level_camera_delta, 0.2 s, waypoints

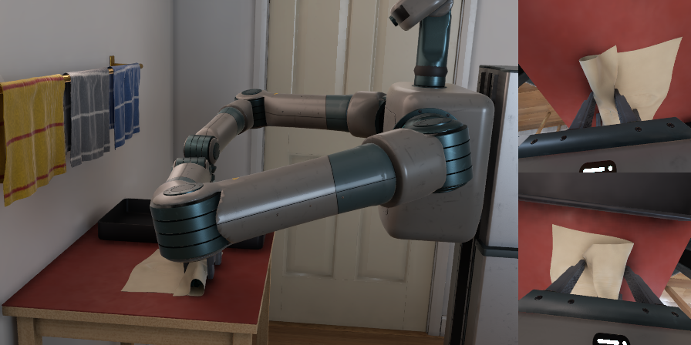R -132 522 1312, -2 99 -14, 99 0 -12, 94. L -117 520 1224, 4 94 34, -99 0 11, 42. Base. Camera 539, 1 23 97, 100 -3 0

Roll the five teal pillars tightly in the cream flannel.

R503501500500500500499 L500500500500500500499 B500500500
